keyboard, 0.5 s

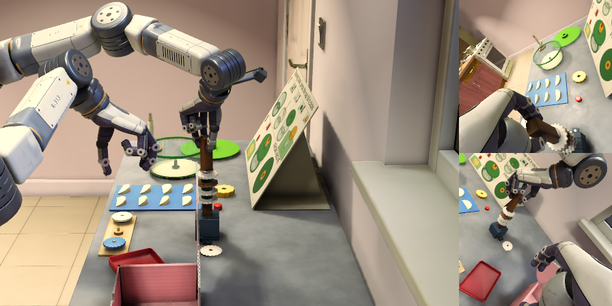R -198 470 1238, 0 100 0, 90 0 44, 58, tips 15 10 124, 24 83 126, 6 83 125, -10 40 66, -21 39 60. L -52 506 1468, 0 100 0, 50 0 -87, 18, tips 15 -31 123, 23 -65 125, 6 -65 124, -10 -43 55, -22 -42 51. Base. Camera 736, 0 34 94, 100 0 0

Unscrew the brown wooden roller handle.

L> e20 z15 thumb -2 23 4 index 0 -15 1 middle 0 -16 3 ring 0 1 2
